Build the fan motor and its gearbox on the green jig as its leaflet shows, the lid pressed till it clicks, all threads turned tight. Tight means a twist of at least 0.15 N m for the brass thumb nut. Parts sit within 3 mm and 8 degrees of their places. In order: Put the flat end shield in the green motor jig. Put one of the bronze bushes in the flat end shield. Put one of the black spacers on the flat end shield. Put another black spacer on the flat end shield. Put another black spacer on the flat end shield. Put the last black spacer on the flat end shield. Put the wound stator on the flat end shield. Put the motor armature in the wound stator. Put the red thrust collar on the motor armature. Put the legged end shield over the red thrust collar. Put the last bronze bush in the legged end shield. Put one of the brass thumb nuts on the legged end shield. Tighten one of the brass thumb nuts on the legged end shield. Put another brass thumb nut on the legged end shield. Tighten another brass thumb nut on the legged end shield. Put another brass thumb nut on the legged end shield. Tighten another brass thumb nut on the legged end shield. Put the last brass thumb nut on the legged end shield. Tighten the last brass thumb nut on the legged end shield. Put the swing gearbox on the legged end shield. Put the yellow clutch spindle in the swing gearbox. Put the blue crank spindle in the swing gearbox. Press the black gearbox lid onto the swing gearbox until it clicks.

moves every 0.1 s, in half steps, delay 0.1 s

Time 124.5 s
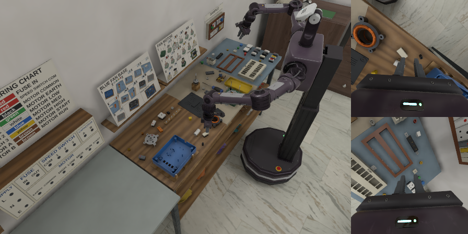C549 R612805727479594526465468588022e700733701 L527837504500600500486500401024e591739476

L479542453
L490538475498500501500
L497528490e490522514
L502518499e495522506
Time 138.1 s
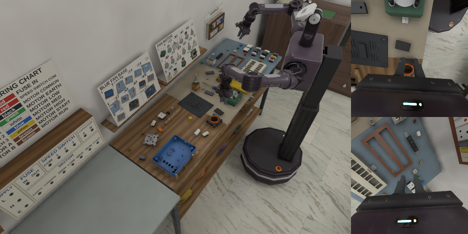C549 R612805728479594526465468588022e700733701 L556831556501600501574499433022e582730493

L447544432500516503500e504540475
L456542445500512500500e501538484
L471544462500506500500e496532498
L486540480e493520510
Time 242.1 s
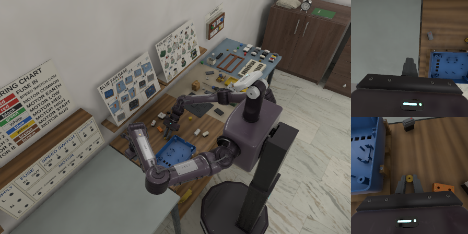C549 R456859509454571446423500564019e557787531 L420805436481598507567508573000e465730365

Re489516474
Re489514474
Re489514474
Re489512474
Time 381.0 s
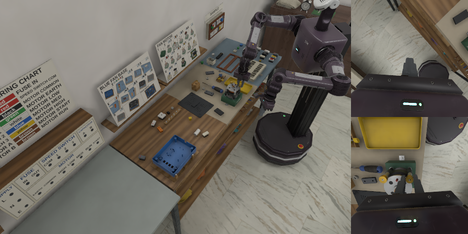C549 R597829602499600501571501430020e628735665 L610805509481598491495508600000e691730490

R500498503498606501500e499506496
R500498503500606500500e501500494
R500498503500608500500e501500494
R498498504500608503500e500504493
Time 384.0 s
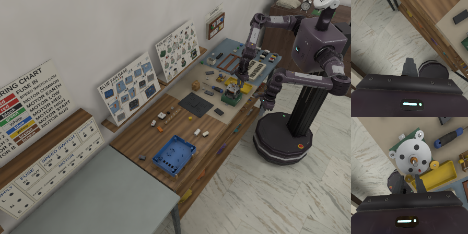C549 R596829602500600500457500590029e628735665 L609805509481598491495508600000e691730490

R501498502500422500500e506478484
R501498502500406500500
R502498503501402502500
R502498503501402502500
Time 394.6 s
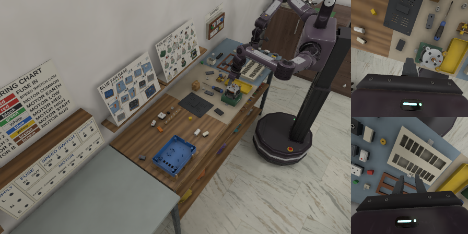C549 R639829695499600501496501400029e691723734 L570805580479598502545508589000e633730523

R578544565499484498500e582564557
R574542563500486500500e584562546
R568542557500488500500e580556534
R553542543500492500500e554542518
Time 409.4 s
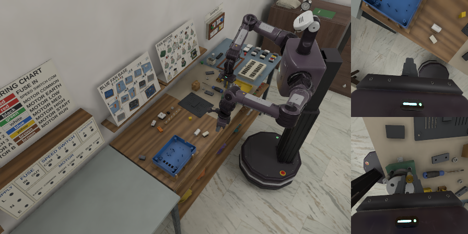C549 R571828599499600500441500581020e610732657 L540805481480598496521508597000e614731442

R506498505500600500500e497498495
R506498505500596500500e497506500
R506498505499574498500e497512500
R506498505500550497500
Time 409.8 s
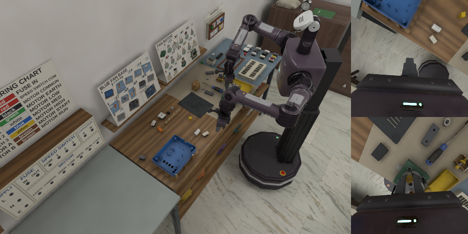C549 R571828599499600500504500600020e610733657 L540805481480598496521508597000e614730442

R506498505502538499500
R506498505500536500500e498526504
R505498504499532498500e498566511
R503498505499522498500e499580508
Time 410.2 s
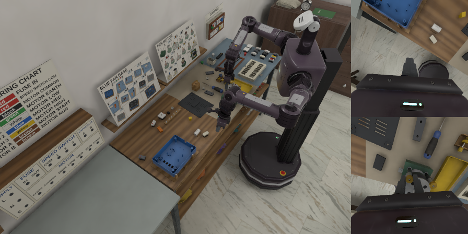C549 R571828599499600500531500595020e610740659 L540805481480598496521508597000e614730442

R505498507499510498500
hold
hold
R504498502500500500500
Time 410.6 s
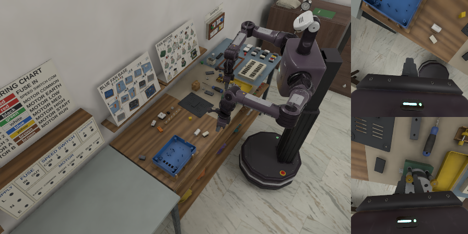C549 R571828599500600500536500593020e610746660 L540805481480598496521508597000e614731442

hold
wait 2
R503498500500500500500
hold
hold
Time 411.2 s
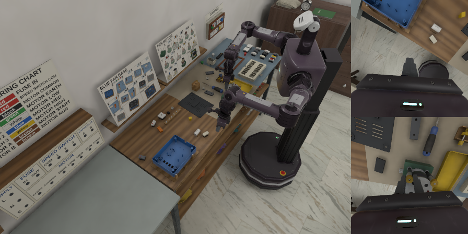C549 R571828599500600500537500593020e610746660 L540805481480598496521508597000e614731442

hold
R503498500500500500510
R504498502500500500509
hold
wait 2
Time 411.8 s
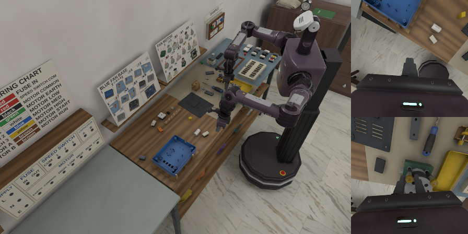C549 R571828599500600500537500593029e610746660 L540805481480598496521508597000e614731442

R501500502
R501500502500488500500e497494495
R502500503500446500500e496456488
R503498505501408502500e499432488
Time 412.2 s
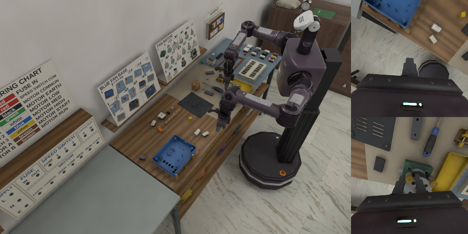C549 R571828599500600500520500598029e610742659 L540805481480598496521508597000e614731442

R503496505501394502500
R504496502500392500500e499472491
R504500502500390500500
R501498502500390500500
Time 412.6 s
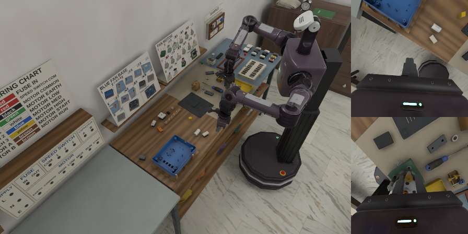C549 R571828599500600500442500581029e610733657 L540805481480598496521508597000e614731442

R501500502500390500500e497478485
R501498502500390500500
R504498502500390500500
R503498500500390500500
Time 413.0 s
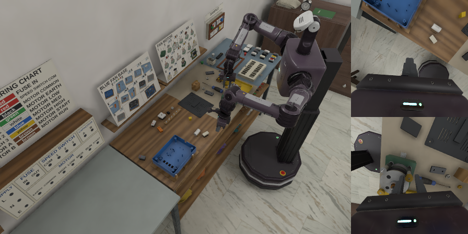C549 R571828599500600500402500521029e610730656 L540805481480598496521508597000e614731442

R502498503500390500500e498476484
R501498502500390500500
R503498500500392500500
R503498500498390501500e500478486
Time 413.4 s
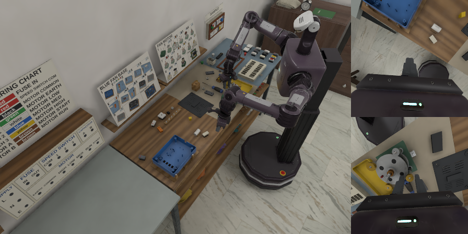C549 R571828599501600501425501434029e610724653 L540805481480598496521508597000e614731442

R502498503498390501500
R502498503500390500500e499488488
R504500502500390500500
R503500500500392500500e497500495
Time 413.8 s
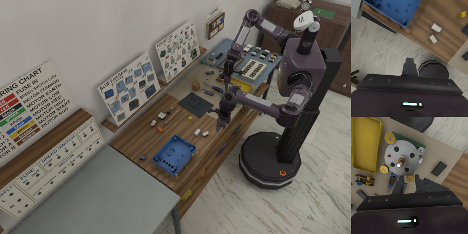C549 R571828600500600501488501401029e610720651 L540805481480598496521508597000e614731442

R501498502500392500500e497504500
R502498503498390501500
R501498502498390501500e499498498
R501498502501390502500e496504498
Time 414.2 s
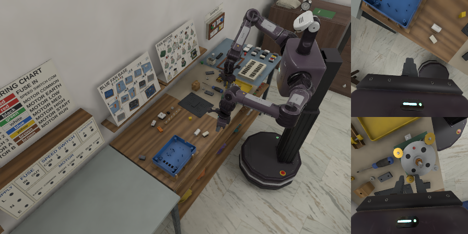C549 R571828599500600500573500432029e610719651 L540805481480598496521508597000e614731442

R502500503500390500500e497506500
R504498502500390500500e499502498
R501498502500390500500e498502497
R501498502500390500500e496504498
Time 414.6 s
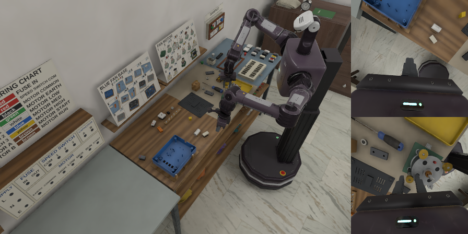C549 R571828600500600501600500509029e610720651 L540805481480598496521508597000e614731442

R503498500500392500500
R503500500500392500500
R504500502500392500500
R503498500500402500500e504462468
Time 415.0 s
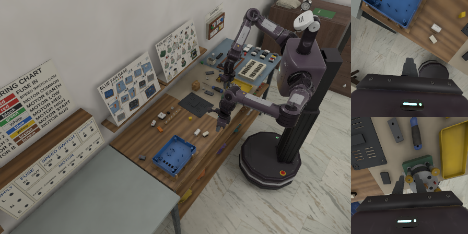C549 R571828599500600500561500579029e611717649 L540805481480598496521508597000e614730442

R501498502500440500500
R502498503500478500500
hold
hold
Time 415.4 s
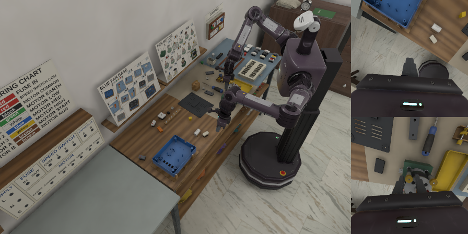C549 R571828600500600500538500593029e611712645 L540805481480598496521508597000e614731442

hold
hold
hold
R506500501
hold
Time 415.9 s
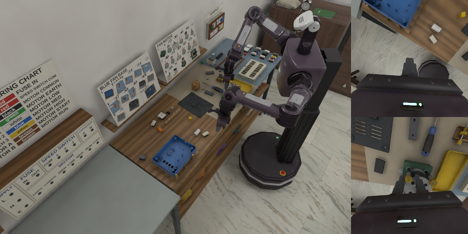C549 R571828600500600500538500593029e611712645 L540805481480598496521508597000e614731442

hold
hold
R501498502500500500471
hold
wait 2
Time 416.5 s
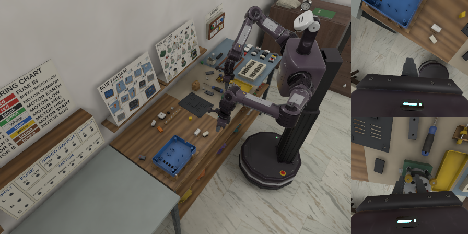C549 R571828600500600500538500593029e611713645 L540805481480598496521508597000e614731442

hold
hold
hold
hold
R505500507500526500500
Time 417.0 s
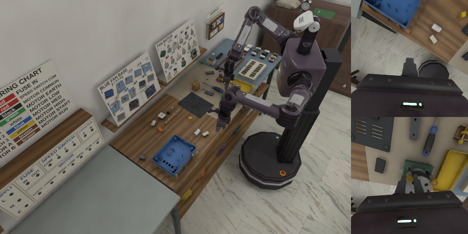C549 R571828599500600500538500593020e611713646 L540805481480598496521508597000e614731442

R505500507500570500500
R505500507500600500500
R505500507500610500500e492540523
R505500507500612500500e492544523
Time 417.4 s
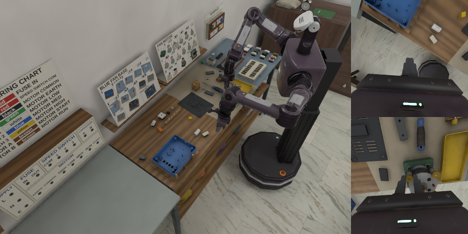C549 R571828599499600500580501560020e611718650 L540805481480598496521508597000e614730442

R505500507500610500500
R505500507500610500500
R505500507500612500500
R503500505499612498500
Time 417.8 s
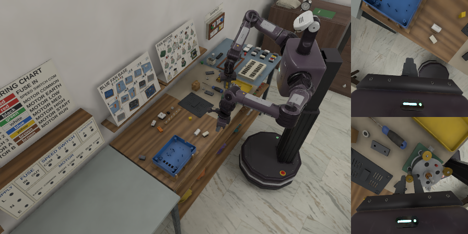C549 R571828599499600500598501481020e610725654 L540805481480598496521508597000e614731442

R502500503499612498500e495522503
R502500503500610500500e496512498
R501500504500610500500
R499500506500610500500
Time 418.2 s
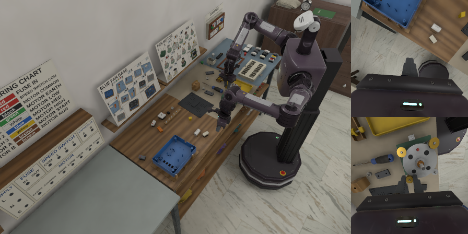C549 R572828599500600500552500414019e610729656 L540805481480598496521508597000e614731442

R499500506500610500500e496518501
R499500506501610502500
R497500507503610500500e497512502
R499500508502612499500e497502495
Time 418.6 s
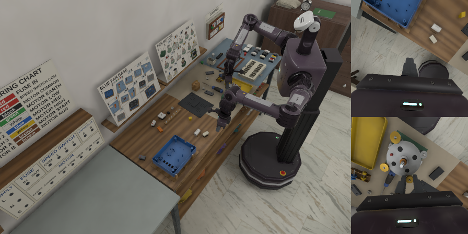C549 R572828599500600500472500404019e610733657 L540805481480598496521508597000e614731442

R499500508503612500500e498494497
R500500510503610500500
R500500510503610500500e498498497
R501500512503612500500e498494494
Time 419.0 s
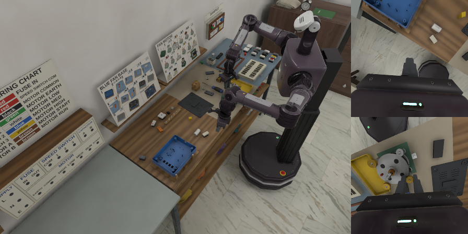C549 R572828598500600499415500447019e610733657 L540805481480598496521508597000e614730442

R501500512503610500500e498502497
R502500513502610499500e498498497
R504500512502610499500e498500497
R504500512502610499500e497496492
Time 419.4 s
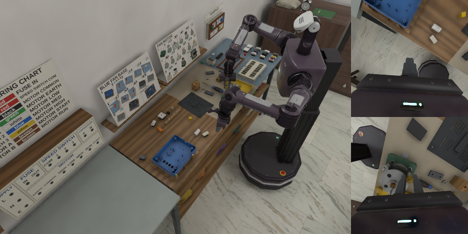C549 R571828598500600499407500537019e610732657 L539805481480598496521508597000e614730442

R506500513502612499500e497496492
R506500513503612498500e495508496
R508500511503610498500e494518499
R507500510502600499500e496520501
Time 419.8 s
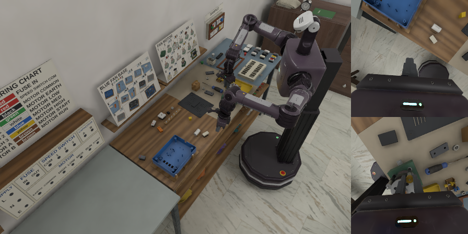C549 R571828599499600499465500594019e610734658 L539805481480598496521508597000e614730442

R509500509500582497500e496514498
R509502509500570497500e497524502
R509502506502560499500e496550505
R509502506502534499500e497548507
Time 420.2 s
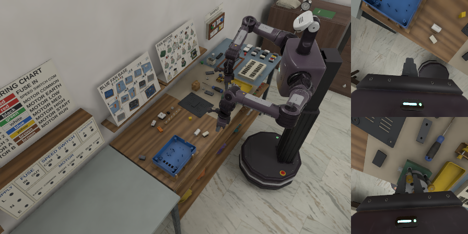C549 R571828599499600500525500597019e610740659 L540805481480598496521508597000e614731442

hold
R509502506
hold
R504498502500500500500
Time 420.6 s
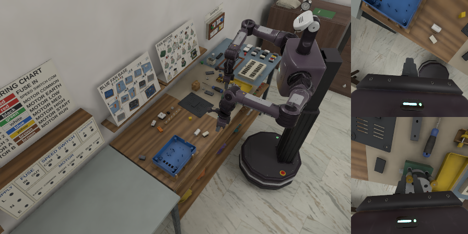C549 R571828599499600500534500594019e610742660 L540805481480598496521508597000e614730442

hold
hold
hold
R503498500500500500500
hold
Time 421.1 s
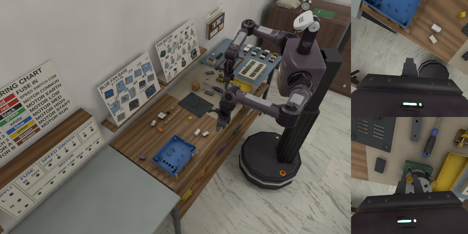C549 R571828599499600500535500594019e610742659 L540805481480598496521508597000e614731442

hold
hold
R503498500500500500510
hold
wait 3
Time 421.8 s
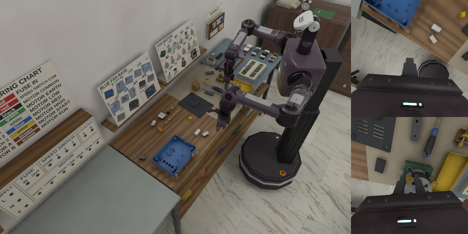C549 R571828599499600500535500594029e610742659 L540805481480598496521508597000e614731442

R502500503
R502500503500496500500
R505500504500464497500e498468494
R508500504500422497500e499444488
R506498505500402500500e501458492
